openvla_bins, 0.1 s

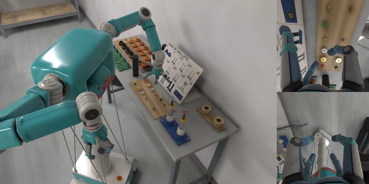R -144 201 794, 1 74 67, -92 -26 30, 62, tips 0 -38 123, 38 0 123, 0 38 123, -38 0 123. L 134 -76 1566, 1 74 68, -25 66 -71, 36, tips 0 24 112, 94 0 111, 0 -25 111, -96 0 109. Base. Camera 1120, -1 -74 -67

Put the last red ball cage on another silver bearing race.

128 128 128 128 128 128 126 128 128 128 128 128 128 128 128 128 128 128 128 120 125 145 128 133 132 72 128 128 128 128 128 128 128 128 128 128 128 128 128 128 128
